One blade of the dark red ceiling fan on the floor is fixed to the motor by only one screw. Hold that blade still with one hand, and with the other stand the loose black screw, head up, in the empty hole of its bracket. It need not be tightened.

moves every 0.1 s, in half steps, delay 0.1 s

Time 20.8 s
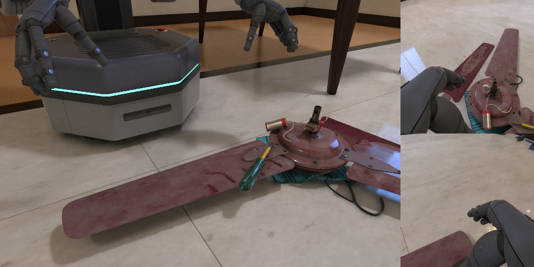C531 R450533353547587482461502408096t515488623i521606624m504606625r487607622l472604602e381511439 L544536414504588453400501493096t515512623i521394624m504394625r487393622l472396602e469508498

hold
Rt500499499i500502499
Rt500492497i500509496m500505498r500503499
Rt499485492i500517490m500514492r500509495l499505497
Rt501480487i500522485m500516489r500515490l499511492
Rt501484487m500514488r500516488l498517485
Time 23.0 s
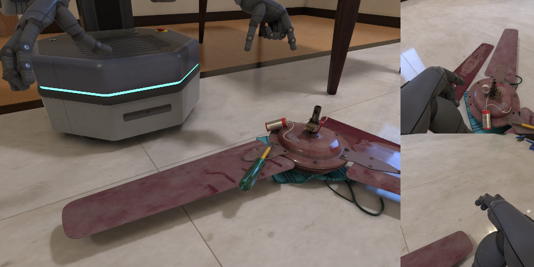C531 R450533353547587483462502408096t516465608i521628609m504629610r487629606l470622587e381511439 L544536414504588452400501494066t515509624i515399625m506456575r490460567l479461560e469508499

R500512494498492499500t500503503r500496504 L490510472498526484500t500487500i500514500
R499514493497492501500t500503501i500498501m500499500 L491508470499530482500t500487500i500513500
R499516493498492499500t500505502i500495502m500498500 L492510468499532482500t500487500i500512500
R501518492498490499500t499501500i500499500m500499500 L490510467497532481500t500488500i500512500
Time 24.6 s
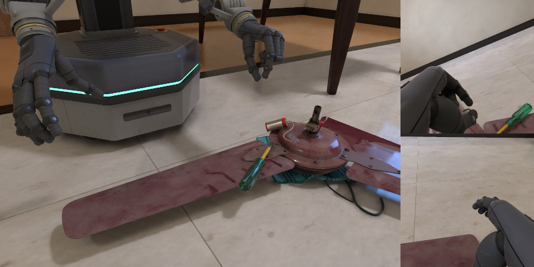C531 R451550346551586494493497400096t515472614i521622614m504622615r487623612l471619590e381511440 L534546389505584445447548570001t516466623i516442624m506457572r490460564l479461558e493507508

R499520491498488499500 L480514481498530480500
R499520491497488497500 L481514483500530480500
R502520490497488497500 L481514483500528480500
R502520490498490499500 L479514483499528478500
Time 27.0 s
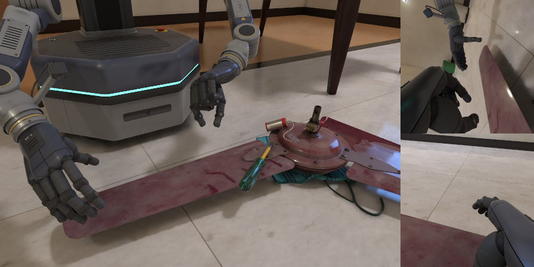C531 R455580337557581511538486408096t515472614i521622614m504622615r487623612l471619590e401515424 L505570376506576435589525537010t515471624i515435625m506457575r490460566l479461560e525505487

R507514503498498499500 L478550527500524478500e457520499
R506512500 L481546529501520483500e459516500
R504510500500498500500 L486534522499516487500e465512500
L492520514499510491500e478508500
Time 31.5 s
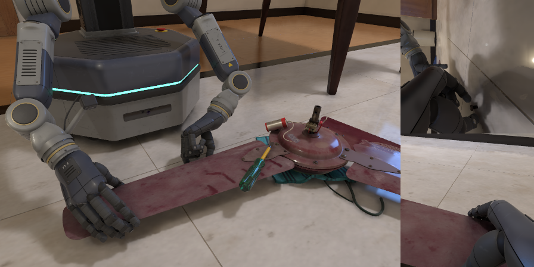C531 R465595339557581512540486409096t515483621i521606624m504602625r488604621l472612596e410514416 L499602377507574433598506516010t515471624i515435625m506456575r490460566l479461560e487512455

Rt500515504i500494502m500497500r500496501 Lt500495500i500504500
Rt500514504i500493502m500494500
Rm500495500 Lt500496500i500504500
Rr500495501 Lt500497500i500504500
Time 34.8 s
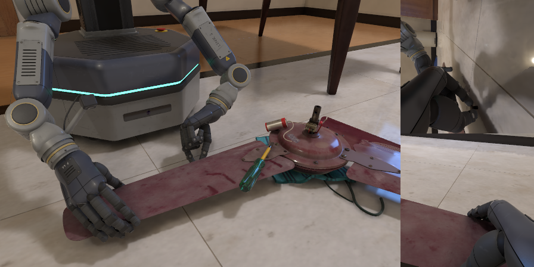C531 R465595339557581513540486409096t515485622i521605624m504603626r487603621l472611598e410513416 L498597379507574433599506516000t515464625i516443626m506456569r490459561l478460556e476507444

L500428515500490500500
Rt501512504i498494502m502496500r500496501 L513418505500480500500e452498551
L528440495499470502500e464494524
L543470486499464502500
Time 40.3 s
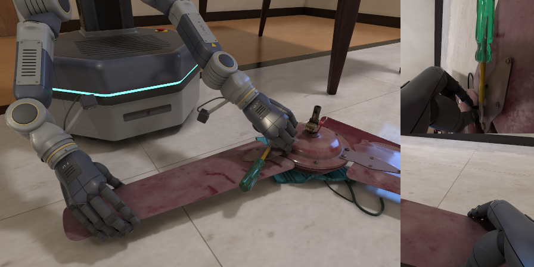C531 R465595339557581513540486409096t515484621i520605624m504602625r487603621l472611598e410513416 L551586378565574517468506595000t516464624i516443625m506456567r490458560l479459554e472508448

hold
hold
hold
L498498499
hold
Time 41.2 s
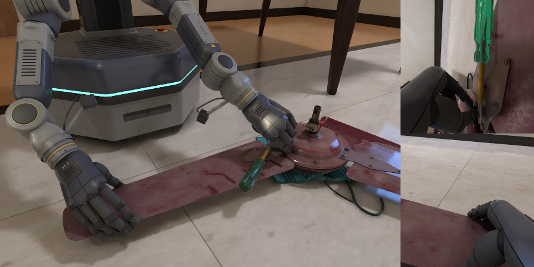C531 R465595339557581513540486409096t515484622i520605624m504602625r487603621l472611598e410513416 L551587377565574517468506595000t516464624i516443625m506456567r490458560l479459554e473508448

hold
L500500500
hold
L500500500
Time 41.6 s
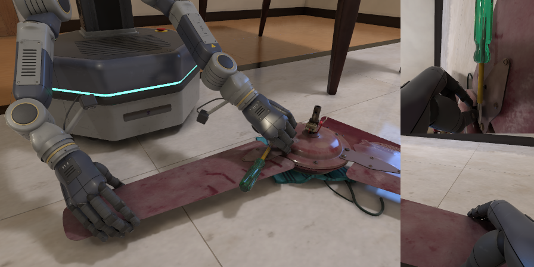C531 R465595339557581513540486409096t515484622i520605624m504602625r487603621l472611598e410513416 L551587377565574517468506595000t516464624i516443625m506456567r490458560l479459554e473508448

hold
hold
L499500502
hold
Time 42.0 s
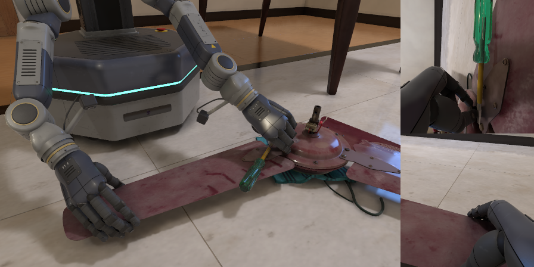C531 R465595339557581513540486409096t515484622i520605624m504602625r487603621l472611598e410513416 L551587377565574517468506595000t516464624i516443625m506456567r490458560l479459554e473508448

hold
L502500501
hold
L500500500
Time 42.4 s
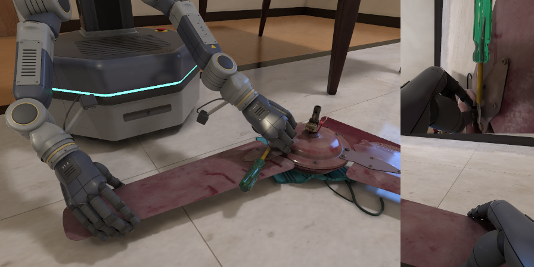C531 R465595339557581513540486409096t515484622i520605624m504602625r487603621l472611598e410513416 L551587377565574517468506595000t515464624i516443625m506456567r490458560l479459554e473508449

hold
hold
hold
L499500502
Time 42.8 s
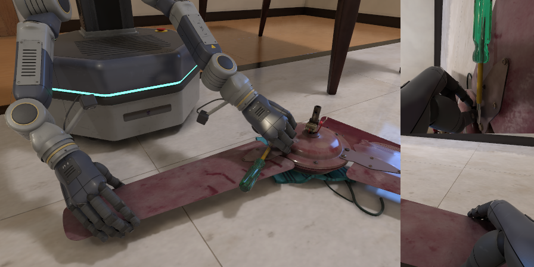C531 R465595339557581513540486409096t515484622i520605624m504602625r487603621l472611598e410513416 L551587377565574517468506595000t515464624i516443625m506456567r490458560l479459554e473508448

hold
hold
hold
L502500501
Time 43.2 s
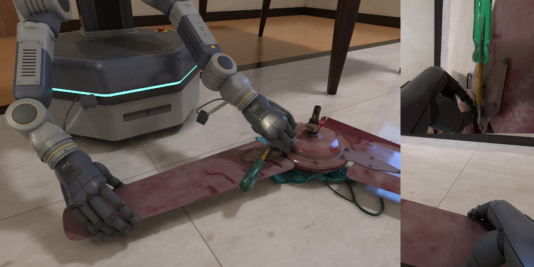C531 R465595339557581513540486409096t515484622i520605624m504602625r487603622l472611598e410513416 L551587377565574517468506595000t515464624i516443625m506456567r490458560l479459554e473509449

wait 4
Rt499513504m501496501
hold
hold
hold
L502498501
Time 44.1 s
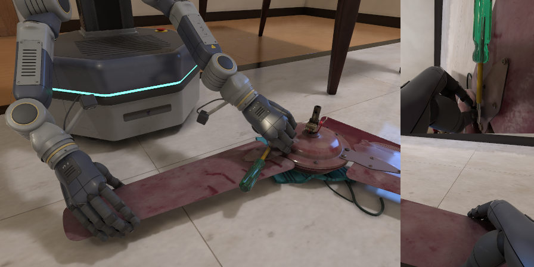C531 R465595339557581513540486409096t514484622i520605624m504603626r487603621l472611598e410513416 L551587377565574517468506595000t515464624i516443625m506456567r490458560l479459554e473509448

L502496501498500506500
L504494502495500511500
L504496502495500513500
L504496502495500511500
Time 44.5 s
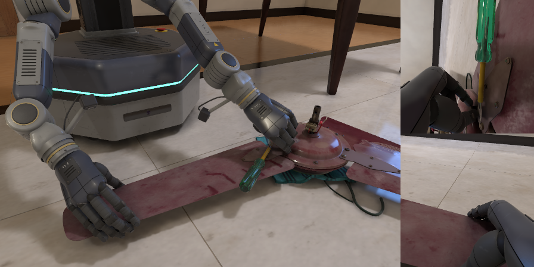C531 R465595339557581513540486409096t514484622i520605624m504603626r487603621l472611598e410513416 L551587378561577516468506595000t516464624i516443625m506456567r490458560l479459554e472508447

hold
hold
Rt501512504
hold
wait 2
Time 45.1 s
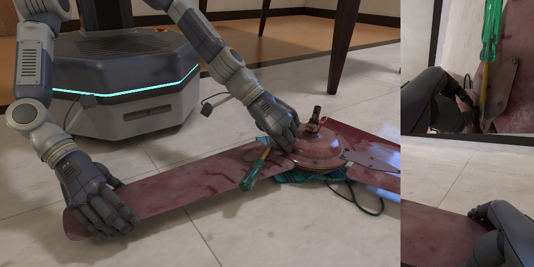C531 R465595339557581513540486409096t515484622i520605624m504602626r487603621l472611598e410513416 L552586378558580514468506594000t516464624i516443625m506456567r490458560l479459554e470506444

L497498501
hold
hold
L500500500
hold
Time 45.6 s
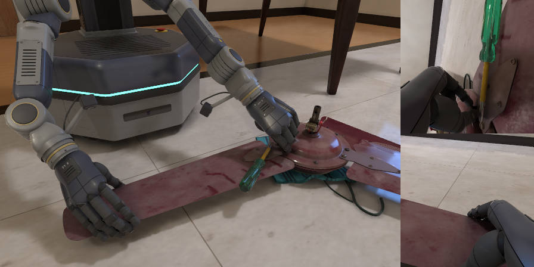C531 R465595339557581513540486409096t515484622i520605624m504602626r487603621l472611598e410513416 L551586378558580514468506594000t516464624i516443625m506456567r490458560l479459554e469506444

L500500500
hold
hold
hold
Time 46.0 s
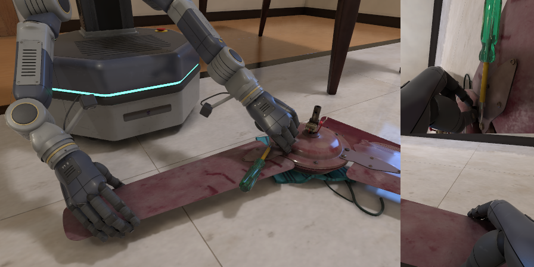C531 R465595339557581513540486409096t515484622i520605624m504602626r487603621l472611598e410513416 L551587378558580514468506594000t516464624i516443625m506456567r490458560l479459554e470506444

hold
L500500500
hold
hold
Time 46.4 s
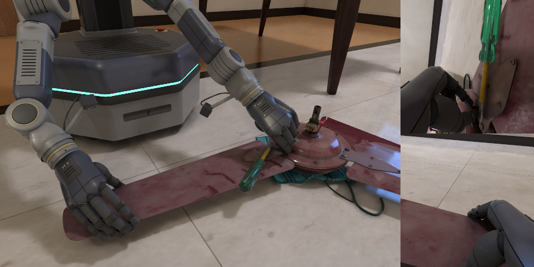C531 R465595339557581513540486409096t515484622i520605624m504602626r487603621l472611598e410513416 L551587378558580514468507594000t516464624i516443625m506456567r490458560l479459554e470506444

L499500502
hold
hold
L500500500499506502500
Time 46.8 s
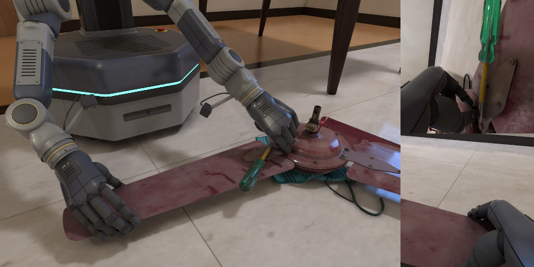C531 R465595339557581513540486409096t515484622i520605624m504602626r487603622l472611598e410513416 L551587378558580514468506594000t515464624i516443625m506456567r490458560l479459554e470506444

L499500502499512502500
L501500503498516499500
L503500503499520497500
L500500504498522499500
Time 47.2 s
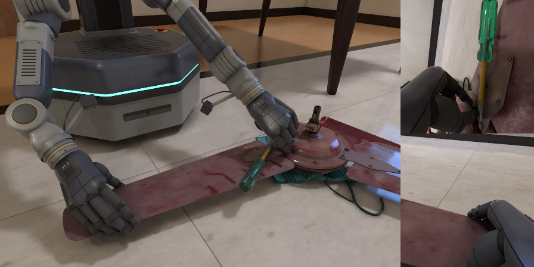C531 R465595339557581513540486409096t515484622i520605624m504602626r487603622l472611598e410513416 L551587378558581509475507597000t515464624i516443625m506456567r490458560l479459554e468504441

L498500504497524501500
L499500502498520499500
L499500502500514500500
L501500503500508500500
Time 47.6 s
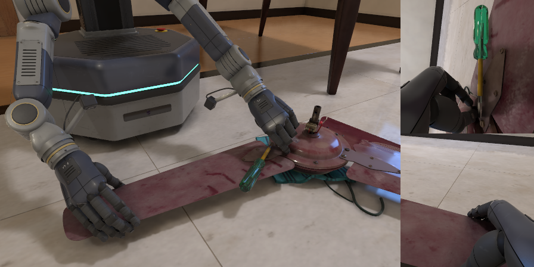C531 R465595339557581513540486409096t515484622i520605624m504602626r487603621l472611598e410513416 L551587378560580499491508599000t515464624i516443625m506456567r490458560l479459554e468498432

hold
hold
hold
L500500500500500494500
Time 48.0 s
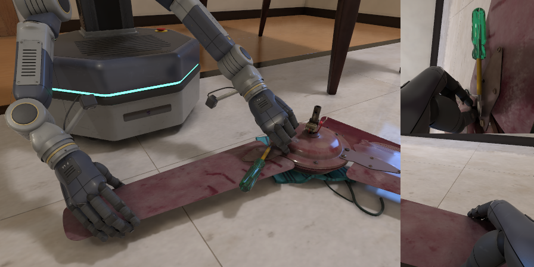C531 R465595339557581513540486409096t515484622i520605624m504602626r487603622l472611598e410513416 L551587378560580497495508600000t515464624i516443625m506456567r490458560l479459554e468498432

L498500499503500488500
L496500498504500486500
L496500498503500488500
L496500500
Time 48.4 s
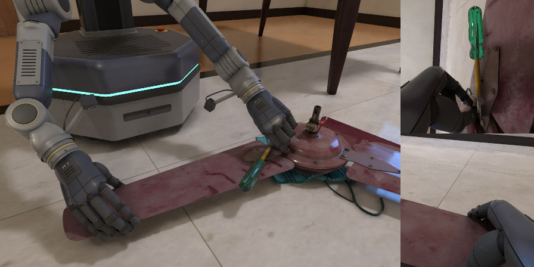C531 R465595339557581513540486409096t515484622i520605624m504602626r487603621l472611598e410513416 L551587378565576498495507600000t516464624i516443625m506456567r490458560l479459554e467501437

L497498501501500498500
hold
hold
hold
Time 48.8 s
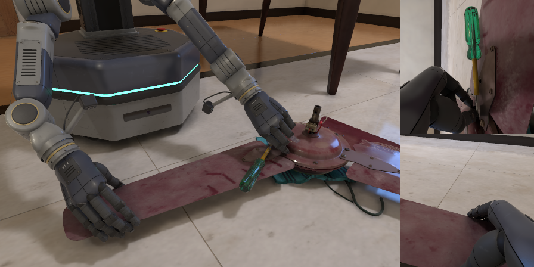C531 R465595339557581513540486409096t515484622i520605624m504602626r487603621l472611598e410513416 L551587378567574499495506600000t516464624i516443625m506456567r490458560l479459554e467503440

hold
hold
hold
L500498500
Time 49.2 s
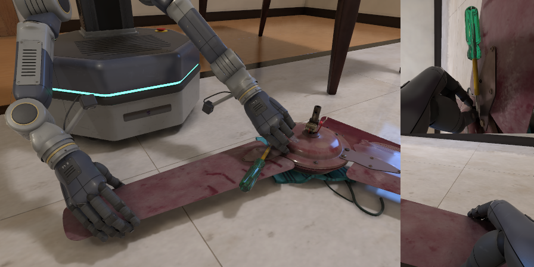C531 R465595339557581513540486409096t515484622i520605624m504602626r487603621l472611598e410513416 L551587378567574499495506600000t516464624i516443625m506456567r490458560l479459554e467502440

hold
hold
Lt501495499i501504499
Lt500498500i500501500
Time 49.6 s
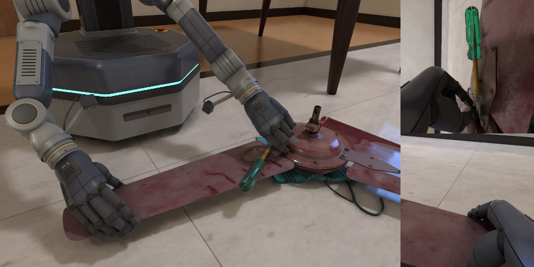C531 R465595339557581513540486409096t515484622i520605624m504602626r487603621l472611598e410513416 L551587378567574499495506600000t516464624i516443625m506456567r490458560l479459554e467502440

Lt500501500i500499500
Lt500502500i500498500
Lt500503500i499497500
Lt500504500i499496500
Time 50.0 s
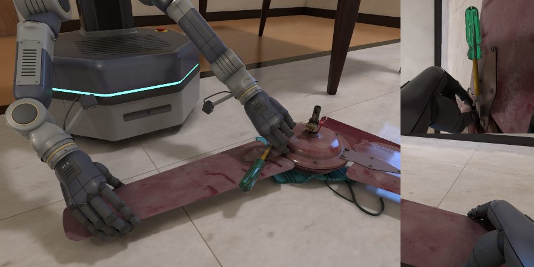C531 R465595339557581513540486409096t515484622i520605624m504602626r487603621l472611598e410513416 L551587378567574499495506600002t515466625i516441626m506456567r490458560l479459554e467502440

Lt500503500m500500502r500500502l500500501
Lm500499503l500502503
Lm500499504r500500503l500501504
Lm500499503l501501503
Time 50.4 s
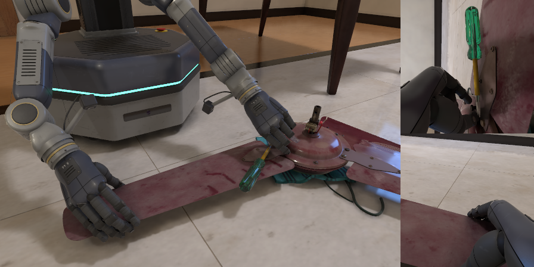C531 R465595339557581513540486409096t515484622i520605624m504602626r487603621l472611598e410513416 L551587378567574499495506600007t515469625i515438626m506456569r490458561l478460556e467502440

Lr500500502l500500502
Lm500500502r500500502
Ll500500501
Lr500501501
Lm500500501r500501501l501500501
L500498500
L500492500m500501501r500501501
